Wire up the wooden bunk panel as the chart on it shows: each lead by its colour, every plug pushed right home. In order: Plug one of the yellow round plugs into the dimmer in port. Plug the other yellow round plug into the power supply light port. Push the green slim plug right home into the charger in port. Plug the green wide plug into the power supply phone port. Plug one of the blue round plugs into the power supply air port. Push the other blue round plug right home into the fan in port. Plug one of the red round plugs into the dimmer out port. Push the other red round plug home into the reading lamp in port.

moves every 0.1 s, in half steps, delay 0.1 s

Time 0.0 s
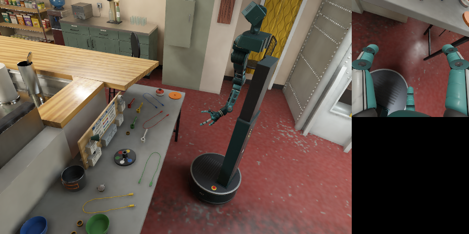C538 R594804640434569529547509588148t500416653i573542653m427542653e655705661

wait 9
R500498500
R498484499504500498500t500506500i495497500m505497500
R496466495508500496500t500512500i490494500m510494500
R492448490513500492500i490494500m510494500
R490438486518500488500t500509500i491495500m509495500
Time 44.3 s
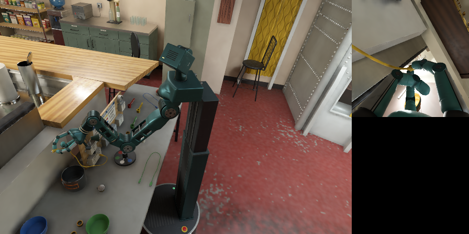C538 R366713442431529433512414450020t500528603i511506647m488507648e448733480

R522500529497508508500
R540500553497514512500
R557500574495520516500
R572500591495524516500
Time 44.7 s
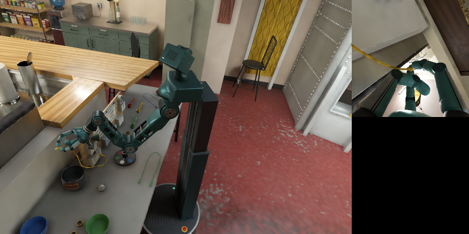C538 R370713448427525437514414450020t500528603i511506647m488507648e453737482

R574500599495526516500
R547500603495528511500
R515502604496528507500
R498506609496528507500
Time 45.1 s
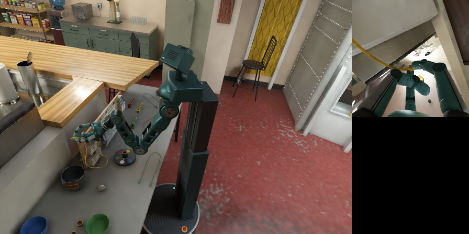C538 R383713468414515451513414451020t500528603i511506647m488507648e467747490

R496516615494526508500
R510534612495524504500
R528552607493524496500
R544570594488522485500
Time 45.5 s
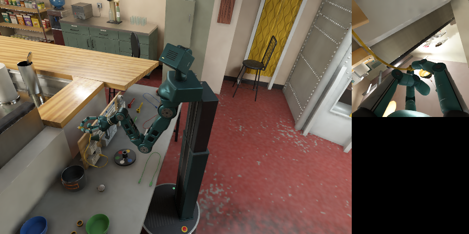C538 R383716492406510467508413452020t500528603i511506647m488507648e475750497

R554584581485520478500
R562590572484520477500
R566586570483522479500
R561566574486528486500
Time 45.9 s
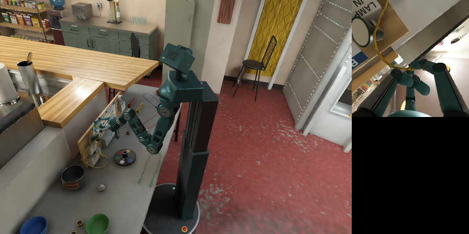C538 R394733510404519480490409461020t500528603i511506647m488507648e489754498

R553546583491532492500
R541524594497538493500
R535512600503540492500
R538516585502536489500
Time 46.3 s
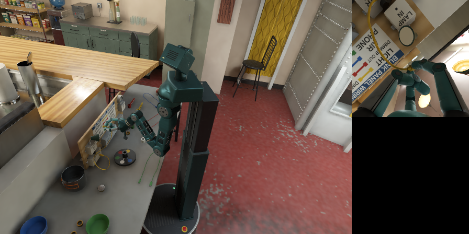C538 R405744528403526499476407472020t500528603i511506647m488507648e499756496

R545532559498530484500
R553554521490522482500
R557572494487516480500
R537586495483510479500
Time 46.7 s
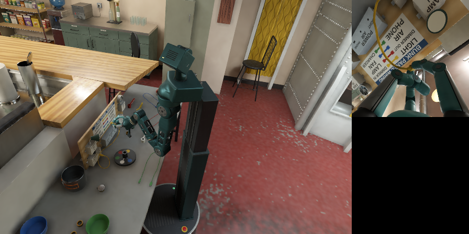C538 R413749541408533518463410478020t500528603i511506647m488507648e501756495

R509590511483508479500
R488592526481508478500
R481592533481508478500
R479590536481508478500
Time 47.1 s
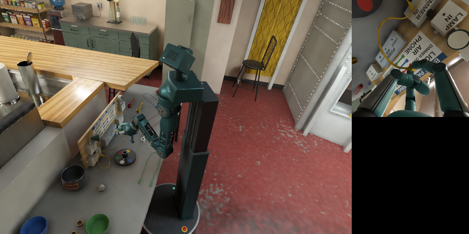C538 R419767542415549520449414492020t500528603i511506647m488507648e503756494

R481588533483508479500
R483582529484508480500
R485572526485506483500
R487552520488504485500
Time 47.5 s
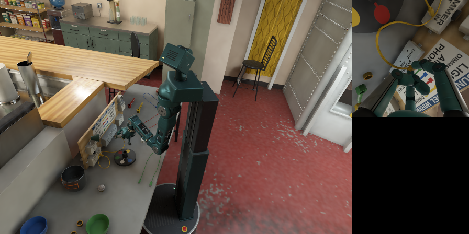C538 R415788549426565517436424508020t500528603i511506647m488507648e495755501

R491534513492504490500
R496518507
hold
hold
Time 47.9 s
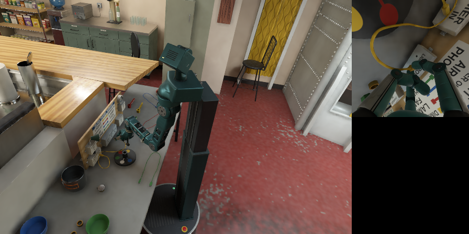C538 R413797553431571514431429514020t500528603i511506647m488507648e490754505

hold
hold
hold
hold
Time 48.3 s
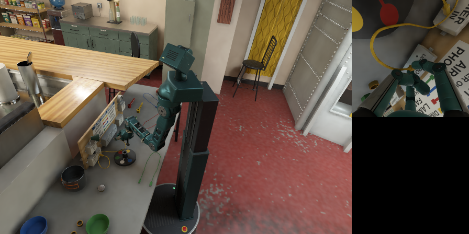C538 R413797553431571514431429514020t500528603i511506647m488507648e490754505

R488522499497500501500
R474544502496502502500
R466550504498502503500
R466542504498500503500
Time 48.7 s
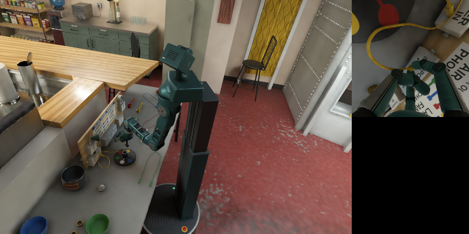C538 R410801553430571514431429516020t500528603i511506647m488507648e489753506

R471528505
R475512505499500502500
R481502504
R483500503
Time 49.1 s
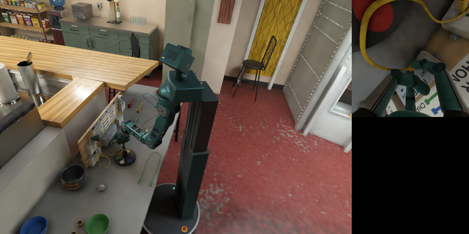C538 R404808554429570513432428516020t500528603i511506647m488507648e485752508

R486500503
R486500503
R483498503
R481498504
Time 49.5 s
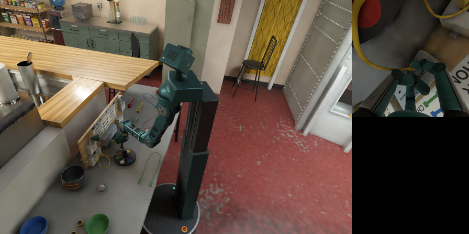C538 R401808554429570513432428517020t500528603i511506647m488507648e482751510

R476496503
R475496505
R472496506t500501502
R472496506
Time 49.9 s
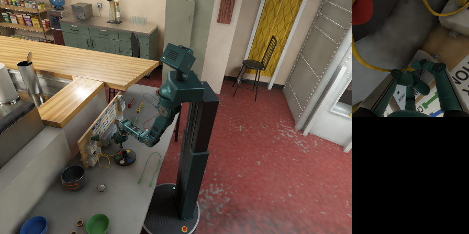C538 R400807555430570513432429517020t500528603i510506647m488507648e480750511

R477498506t500501502
R477500506
R477498506t500500498
hold
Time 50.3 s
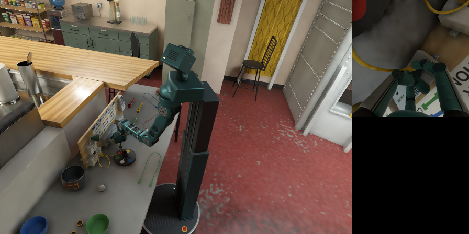C538 R399808555430570513432429517020t500529606i511506647m488507647e479750511

R478496505
hold
R481496504
R483498503
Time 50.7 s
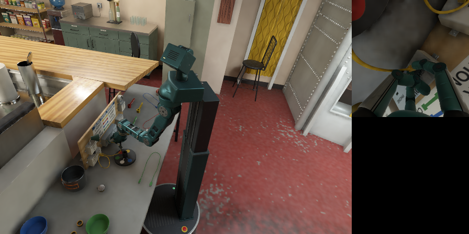C538 R398808555430570513432429517020t500529603i511506647m488507647e479750511

R489498502
R494498501
R496498499
hold
